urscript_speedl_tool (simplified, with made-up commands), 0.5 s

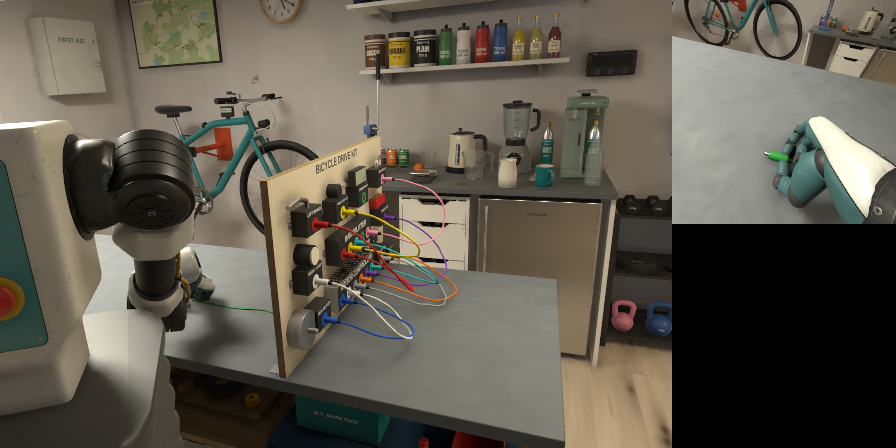R -444 564 1203, -44 87 19, 40 0 92, 1, tips 18 34 106, 19 57 108, 7 44 68, -10 41 60, -21 39 55. Base. Camera 560, -2 29 96, 100 5 0

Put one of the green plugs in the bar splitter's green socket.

speedl(in_tool([0.020, 0.001, -0.041, 0.00, 0.00, 0.00]), a=5)
rq_move(255)
set_thumb([0.000, 0.003, 0.000])
set_index([0.001, -0.002, -0.001])
set_middle([0.000, 0.002, -0.007])
set_ring([-0.001, 0.003, -0.005])
set_little([-0.001, 0.003, -0.005])
set_base([0.000, 0.000, 0.000])
